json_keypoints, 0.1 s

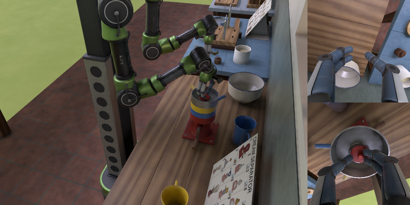R 395 8 254, -1 0 -100, -44 -90 1, 24, tips 0 -22 145, 12 19 146, -12 19 147. L 324 430 240, 0 0 -100, -9 100 0, 27, tips 0 23 146, 12 -21 147, -12 -21 146. Base. Camera 540 -1064 1041, -29 73 -62, 94 34 -3
{"right": {"points": [396.9, 7.8, 374.4, 404.8, 27.3, 254.2, 385.4, -11.9, 254.5], "thumb": [0.0, -22.1, 145.1], "index": [11.5, 18.6, 146.4], "middle": [-11.5, 18.8, 146.6]}, "left": {"points": [323.9, 429.9, 360.1, 321.7, 453.8, 240.1, 326.0, 406.6, 240.0], "thumb": [0.0, 23.1, 145.7], "index": [11.5, -21.5, 146.6], "middle": [-11.5, -21.4, 146.4]}, "base": [0.0, 0.0, 0.000]}

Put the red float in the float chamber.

{"right": {"points": [395.2, -1.4, 398.6, 402.6, 16.9, 278.5, 384.5, -19.6, 278.7], "thumb": [0.0, -20.3, 145.1], "index": [11.5, 19.3, 146.5], "middle": [-11.5, 17.8, 146.6]}, "left": {"points": [353.0, 446.8, 349.2, 351.3, 459.4, 227.5, 356.9, 412.1, 231.9], "thumb": [0.0, 23.2, 145.7], "index": [11.5, -21.9, 146.7], "middle": [-11.5, -21.8, 146.5]}, "base": [0.0, 0.1, 0.000]}
